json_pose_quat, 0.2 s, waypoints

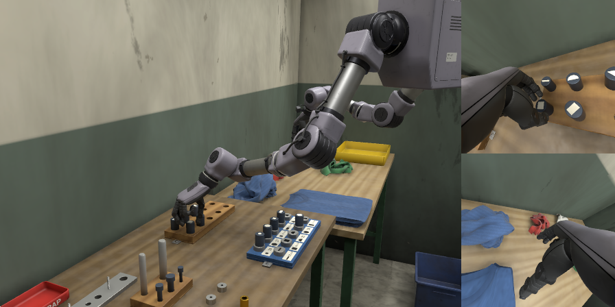R 623 -92 207, -13 -1 -99, 97 -19 -12, 96, tips 15 -12 123, 26 105 124, 5 106 125, -16 106 122, -40 102 103. L 380 605 67, 0 0 -100, -40 -92 0, 34, tips 15 -22 124, 23 -71 125, 5 -71 125, -11 -40 66, -27 -38 59. Base. Camera -702 1149 585, 82 -53 -24, -54 -84 0
{"right": {"position": [0.623, -0.092, 0.207], "rotation": [0.036, -0.770, -0.635, 0.052], "gripper": 0.096, "thumb": [0.015, -0.012, 0.123], "index": [0.026, 0.105, 0.124], "middle": [0.005, 0.106, 0.125], "ring": [-0.016, 0.106, 0.122], "little": [-0.040, 0.102, 0.103]}, "left": {"position": [0.380, 0.605, 0.067], "rotation": [0.002, 0.979, -0.205, -0.001], "gripper": 0.034, "thumb": [0.015, -0.022, 0.124], "index": [0.023, -0.071, 0.125], "middle": [0.005, -0.071, 0.125], "ring": [-0.011, -0.040, 0.066], "little": [-0.027, -0.038, 0.059]}, "base": [0.000, 0.000, 0.000]}

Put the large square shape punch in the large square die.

{"left": {"position": [0.380, 0.605, 0.056], "rotation": [0.001, 0.979, -0.205, 0.000], "gripper": 0.027, "thumb": [0.015, -0.026, 0.124], "index": [0.023, -0.066, 0.125], "middle": [0.005, -0.066, 0.125], "ring": [-0.012, -0.040, 0.066]}}
